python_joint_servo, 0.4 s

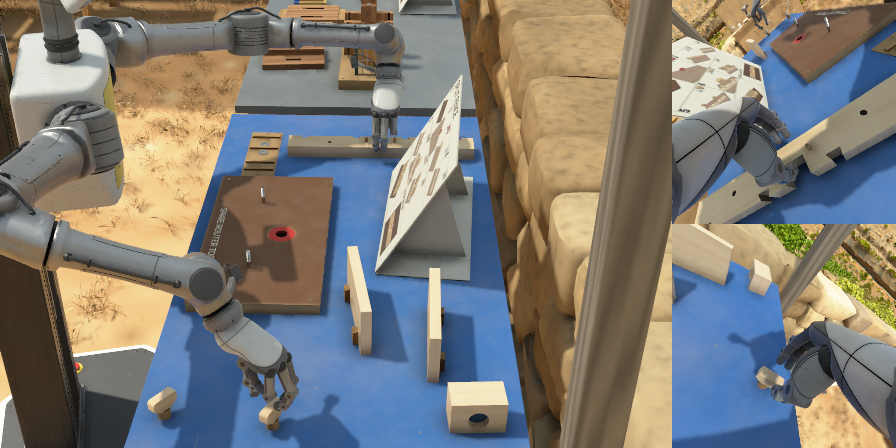R joints 95 133 -120 113 -116 41 -126, 341 -653 854, 0 0 -100, 75 -67 0, 33, tips 15 26 134, 26 75 136, 7 75 135, -11 44 71. L joints 74 38 -59 48 115 -86 -84, 746 220 823, 0 0 -100, 25 97 0, 44, tips 14 -21 134, 25 -81 136, 6 -80 136, -11 -43 71. Torso joints 621. Camera 227 -1806 1923, 16 82 -54, 98 -20 -1
right.servo_j([1.656, 2.324, -2.095, 1.975, -2.024, 0.721, -2.195])
right.gripper.move(0.033)
right.move_thumb(0.015, 0.026, 0.134)
right.move_index(0.026, 0.075, 0.136)
right.move_middle(0.007, 0.075, 0.135)
right.move_ring(-0.011, 0.044, 0.071)
left.servo_j([1.283, 0.664, -1.033, 0.829, 2.000, -1.504, -1.469])
left.gripper.move(0.044)
left.move_thumb(0.014, -0.021, 0.134)
left.move_index(0.025, -0.081, 0.136)
left.move_middle(0.006, -0.080, 0.136)
left.move_ring(-0.011, -0.043, 0.071)
torso.move(0.621)

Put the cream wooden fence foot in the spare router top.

right.move_thumb(0.014, 0.026, 0.134)
right.move_middle(0.007, 0.076, 0.135)
left.servo_j([1.263, 0.634, -1.028, 0.788, 1.980, -1.492, -1.503])
left.move_thumb(0.014, -0.021, 0.135)
